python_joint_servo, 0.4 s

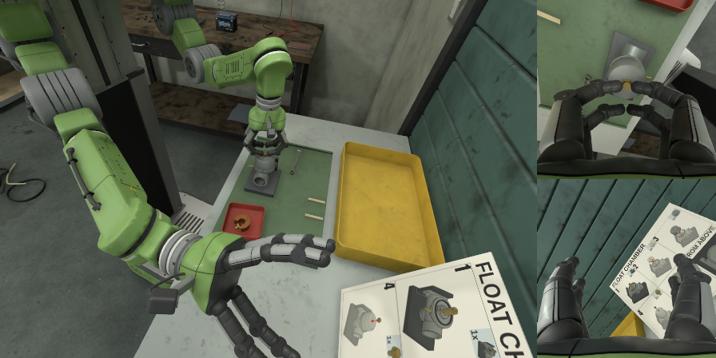R joints 25 -33 93 25 123 -31 37, 671 -357 293, 99 -1 11, 9 -59 -80, 126, tips 18 -74 147, 18 74 147, -18 74 147, -18 -74 147. L joints -23 -17 62 72 109 160 163, 434 50 119, 0 0 -100, -86 -51 0, 9, tips 18 13 131, 18 -13 131, -18 -9 130, -18 8 131. Torso joints 734. Base. Camera 657 -460 591, -26 64 -72, 90 43 7
right.servo_j([0.434, -0.570, 1.628, 0.429, 2.141, -0.545, 0.652])
right.gripper.move(0.126)
right.move_thumb(0.018, -0.074, 0.147)
right.move_index(0.018, 0.074, 0.147)
right.move_middle(-0.018, 0.074, 0.147)
right.move_ring(-0.018, -0.074, 0.147)
left.servo_j([-0.396, -0.299, 1.075, 1.264, 1.910, 2.791, 2.846])
left.gripper.move(0.009)
left.move_thumb(0.018, 0.013, 0.131)
left.move_index(0.018, -0.013, 0.131)
left.move_middle(-0.018, -0.009, 0.130)
left.move_ring(-0.018, 0.008, 0.131)
torso.move(0.734)
base.move(0.000, 0.000, 0.000)

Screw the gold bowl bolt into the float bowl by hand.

left.servo_j([-0.381, -0.309, 1.149, 1.164, 2.006, 2.681, 2.385])
left.gripper.move(0.000)
left.move_thumb(0.018, 0.008, 0.127)
left.move_index(0.018, -0.004, 0.126)
left.move_middle(-0.018, -0.001, 0.126)
left.move_ring(-0.018, 0.001, 0.126)
